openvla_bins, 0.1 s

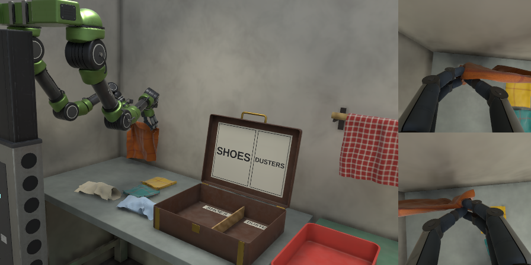R -281 -30 2076, 20 82 53, 81 17 -56, 0, tips 0 -4 144, 12 4 147, -12 2 145. L -439 -63 2184, 19 82 54, 81 18 -55, 0, tips 0 6 144, 12 -7 146, -12 -10 145. Base. Camera 1532, 5 -97 -23

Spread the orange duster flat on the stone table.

128 128 128 128 128 128 0 128 128 128 128 128 128 128 128 128 128 128 128 128 128 128 0 128 128 128 128 128 128 128 128 128 128 128 128
